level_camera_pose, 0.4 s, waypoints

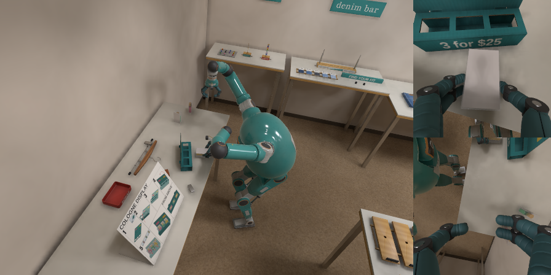R 86 996 1546, 1 100 0, -100 1 -4, 42, tips 0 -30 129, 12 29 130, -12 29 131. L 65 1264 1257, -52 85 2, 5 1 100, 53, tips 0 35 145, 12 -35 147, -12 -35 147. Base. Camera 1307, 4 67 74, 100 -6 0
R522749637501600500400501496042t500500500i500500500m500500500 L516816564448585502505501600053t500500500i500500500m500500500 B500500500

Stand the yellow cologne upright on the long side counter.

R522749637500600501400501496042 L516808569465593497491500600038t500488498i500510499m500509499
